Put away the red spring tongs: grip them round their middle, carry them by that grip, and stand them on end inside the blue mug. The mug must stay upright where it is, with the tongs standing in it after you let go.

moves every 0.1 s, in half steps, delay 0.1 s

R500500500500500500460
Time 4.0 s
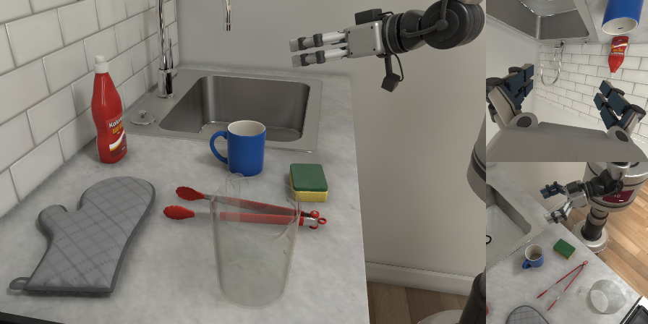C530 R535555457431534564431493428120e596453419

R495504482498494497460
R485512455495484492460
R476524421491472486460
R471536395491466482460
R469548380492462479466
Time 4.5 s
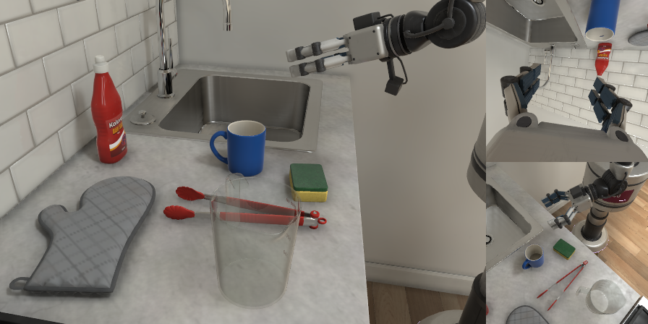C530 R532558447426540554439494421097e597452417

R467556377493462478500
R467564381494462480500
R468570386494464480500
R467578393494464480500
R464584402496468479500
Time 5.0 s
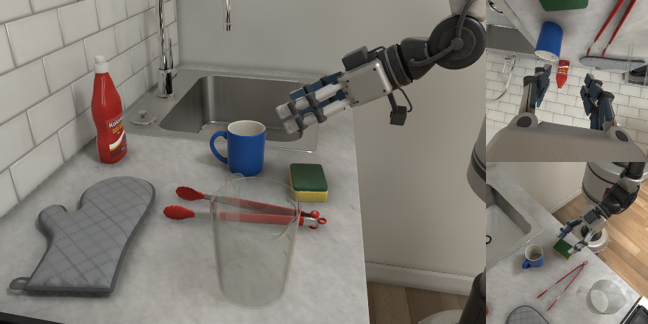C530 R524572418422555529465499406068e595457408

R464584421496474483500
R466574443498482489500
R479550466
R489522486
R498504497
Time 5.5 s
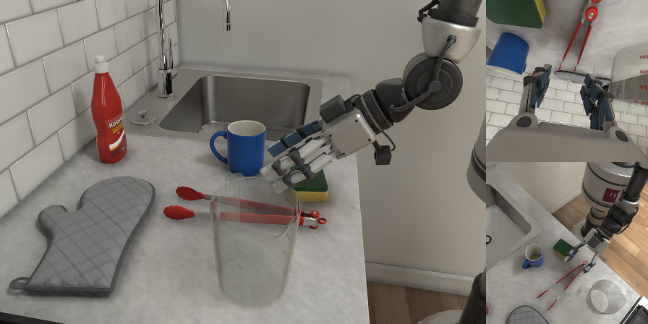C530 R517589403424563515480500402068e587469402

hold
hold
R485518502500498500490
R472536504
R458558505
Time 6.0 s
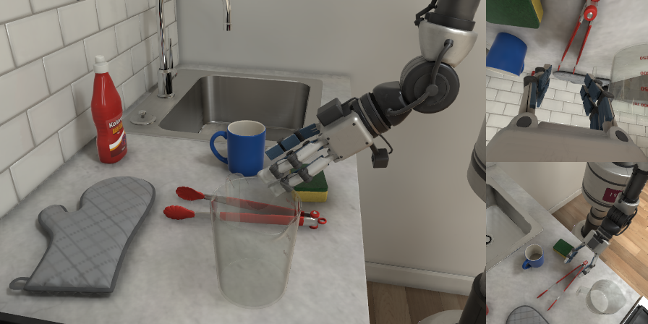C530 R516591403424563515481500402065e586470402

R453566504
R458564505
R468554506500500500460
R479540504500500500460
R488528503500500500460
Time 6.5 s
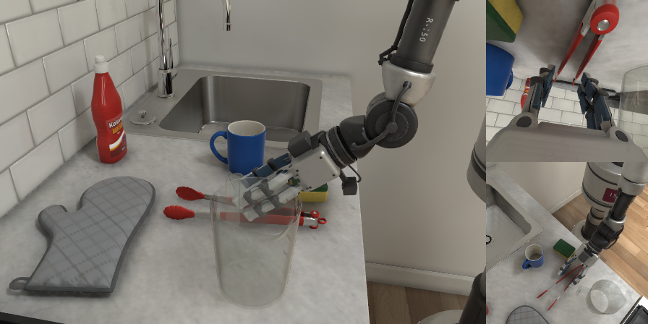C530 R506605404424563515481500402051e579485403

R494516502500500500460
R499510503500500500490
R498504501500500500466
R500500500
R500500500
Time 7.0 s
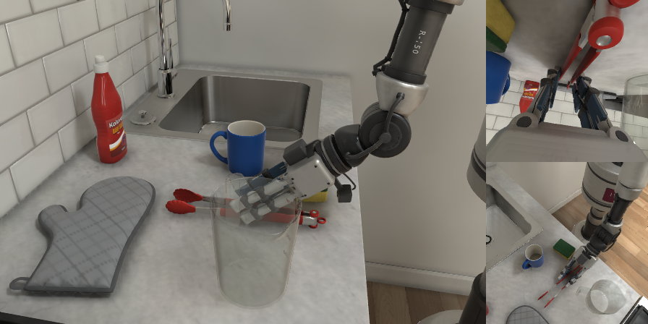C530 R505608404424563515481500402030e577489403

hold
hold
hold
hold
hold
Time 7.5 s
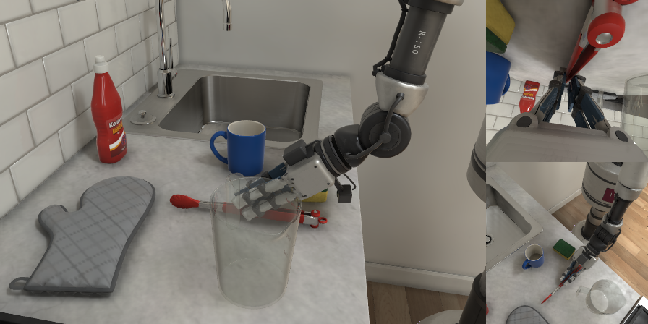C530 R505608404424563515481500402011e577489403

hold
hold
R500498500
hold
R500498500
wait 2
R499468503498500501500
R500436504495504503500
R501402513479518508500
R506390520463534512500
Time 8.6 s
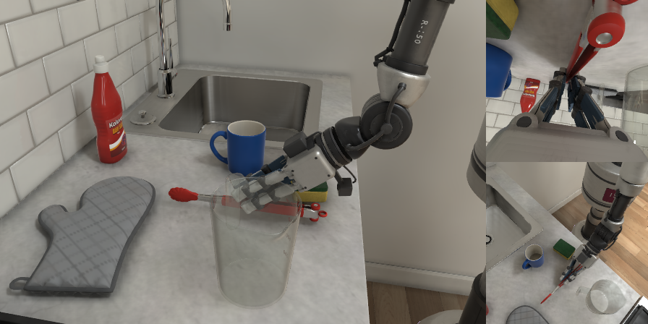C530 R505602405423563514481499402011e579484404

R504398526449548516500
R506414527441554516500
R507428529439556515500
R505432530437556516500
R506438532437558516500
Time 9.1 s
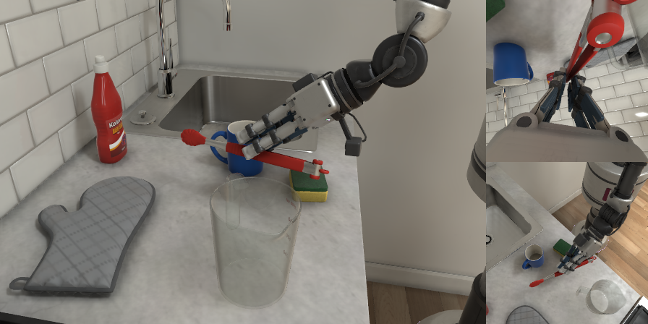C530 R506580410422561518450458425011e587466409

R507442533437558516500
R506444536438558518500
R508448538438558518500
R508452538437558521500
R506456536439558520500
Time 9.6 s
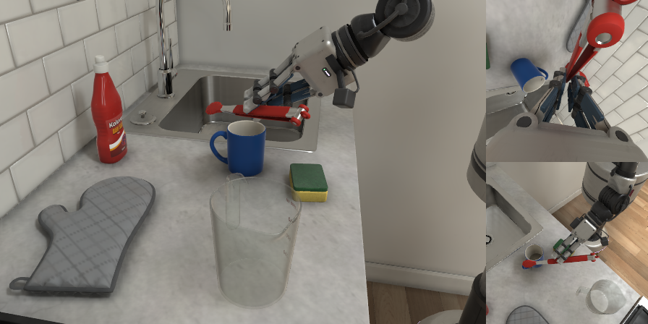C530 R508566419424561523436425486011e595455414

R509462537439558520500
R508464538439558520500
R508468538439558520500
R506472536440558521500
R508478535440558521500
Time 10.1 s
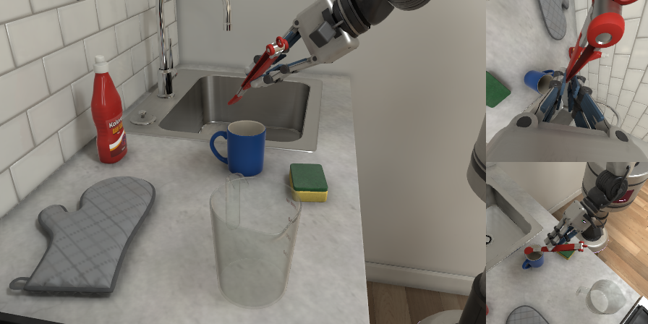C530 R510556428427562528458427554011e601448419

R508480535440558521500
R508484535440558521500
R507486533440560521500
R508492531441560523500
R507494529443558522500
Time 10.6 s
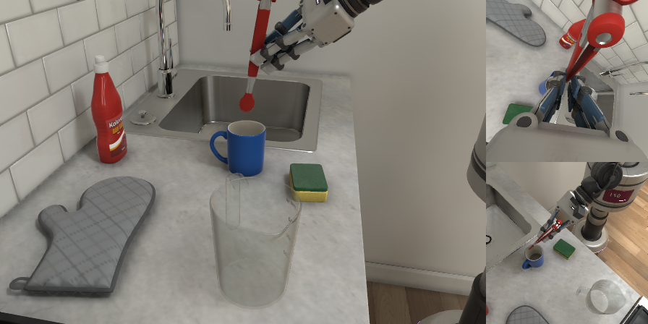C530 R511552436430564531506462592011e605444423

R507498529452550518500
R506498527464538514500
R505500518481522507500
hold
R500500500500502500500
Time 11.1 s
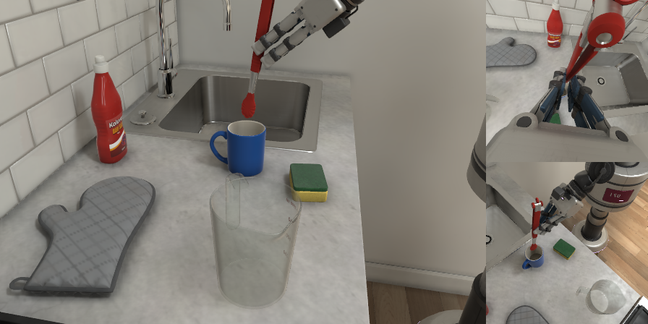C530 R513551443433567533543499590011e606443426

hold
hold
hold
R503518498
R505542497
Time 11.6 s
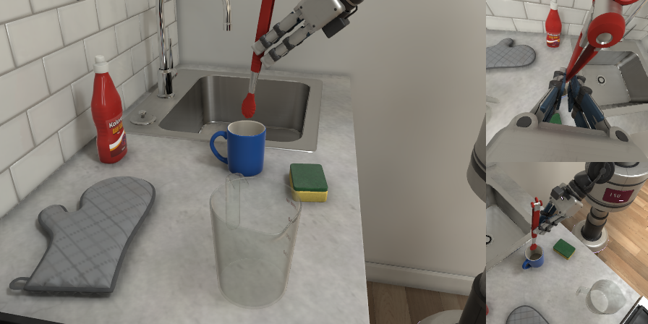C530 R513551443433567533544500590011e606443426

R506568498
R503580501
R503582501498500501500
R502576499
R502562499
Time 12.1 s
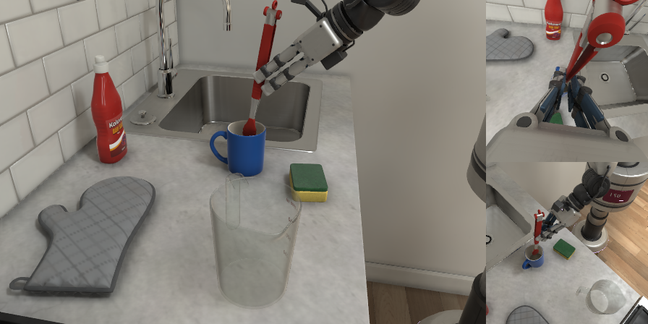C530 R514567443433567533544500590011e596452425

R502550499
R500534500
R500522500
hold
hold
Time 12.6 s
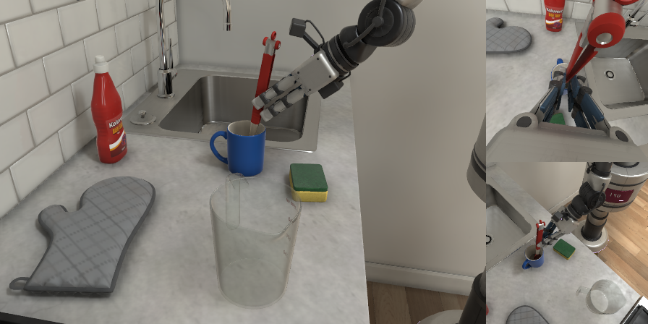C530 R514578443433567533544500590011e589460424

R500500500
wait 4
R500502500
hold
hold
R500502500500500500534
hold
hold
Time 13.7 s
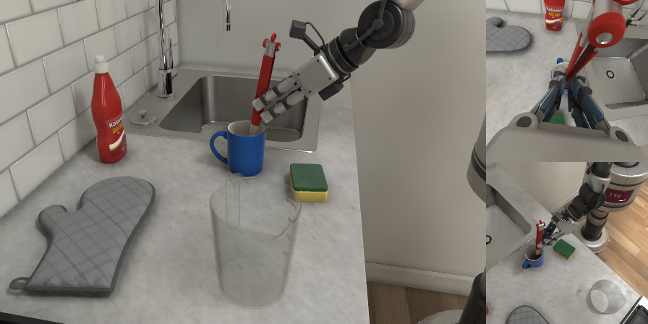C530 R514578443433567533544500590014e588460424

hold
hold
hold
hold
R500500500
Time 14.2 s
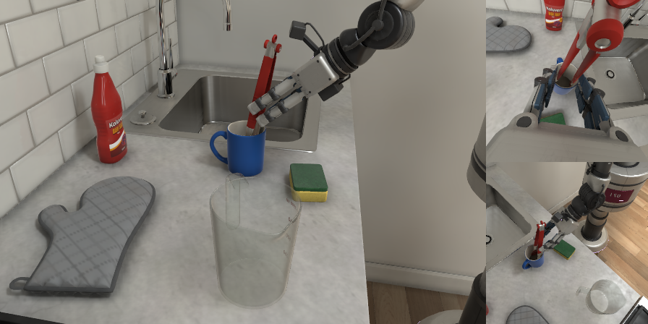C530 R514579443433567533544500590045e588460424

R508496497500500500540
R523486488
R543474478
R559466470
R568462469
R568460466
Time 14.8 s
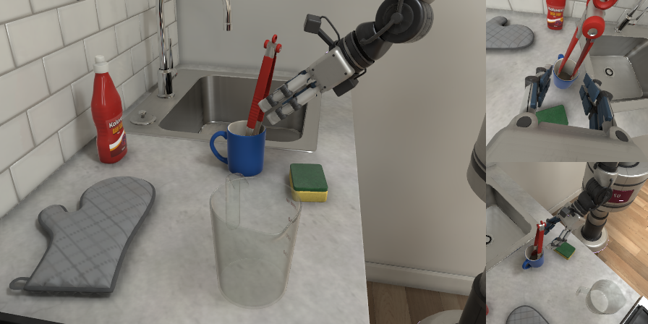C530 R521574439433567533544500590069e593455422

R562464470
R552470474
R534480483
hold
hold
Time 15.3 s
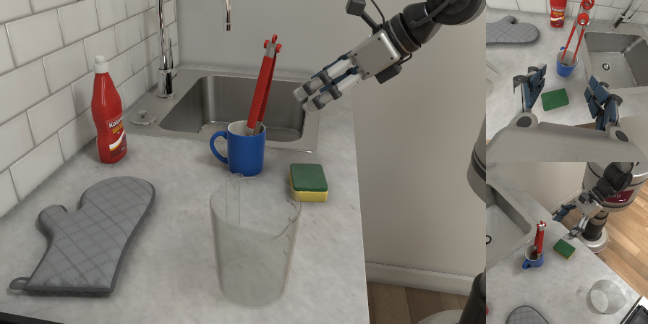C530 R535566432433567533544501590085e604446417

hold
R500500500
hold
hold
hold
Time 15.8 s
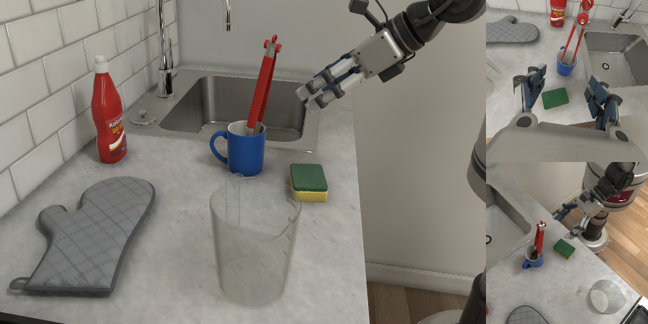C530 R535566432433567533544500590085e604446417

hold
hold
hold
hold
hold
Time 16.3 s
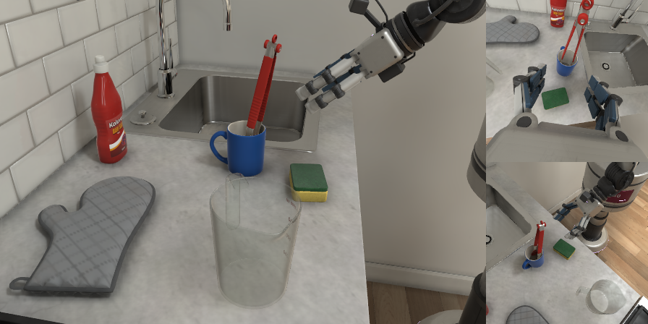C530 R535566432433567533544500590085e604446417

hold
hold
hold
hold
hold
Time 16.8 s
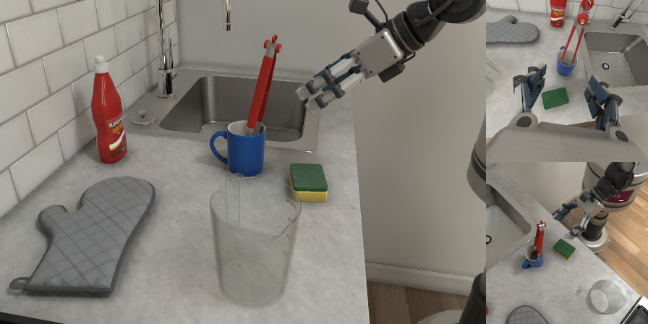C530 R535566432433567533544500590085e604446417

done
